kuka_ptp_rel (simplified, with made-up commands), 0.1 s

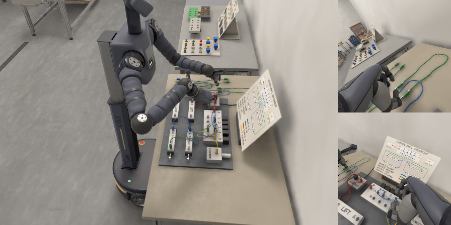R joints 54 66 -63 134 53 -60 66, 440 -151 242, -6 34 -94, 98 18 0, 12, tips 17 28 106, 17 66 108, 6 44 74, -10 40 66, -21 39 59. L joints 22 24 -39 101 -13 -111 113, 516 271 80, 25 7 -96, -14 -98 -11, 12, tips 17 -28 107, 18 -67 108, 6 -44 74, -10 -40 66, -22 -39 60. Torso joints 780. Base. Camera 508 -1379 1250, -16 73 -66, 98 17 -4

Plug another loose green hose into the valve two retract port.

R: PTP_REL {A1 -0.02, A2 0.05, A3 0.00, A4 0.03, A5 -0.01, A6 0.03, A7 0.01}
R: GRIP(11.8)
L: PTP_REL {A1 -0.69, A2 -4.50, A3 3.29, A4 -4.78, A5 -4.74, A6 -0.35, A7 -0.39}
L: GRIP(12.7)
